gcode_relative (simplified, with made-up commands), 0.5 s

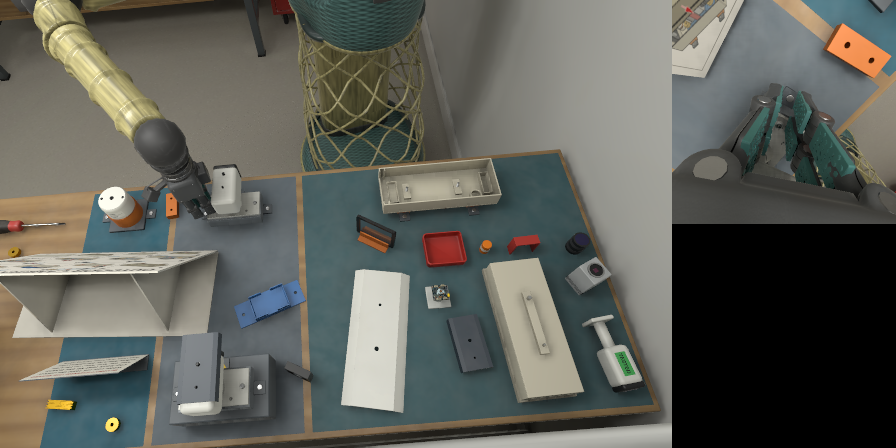R 577 -548 904, -1 -1 -100, -99 -11 1, 15. Camera 1135 -330 1741, -45 7 -89, 25 97 -5

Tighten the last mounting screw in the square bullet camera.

G91 G1 X2.3 Y-0.1 Z-3.9 A0.0 B0.0 C6.6 S0.4
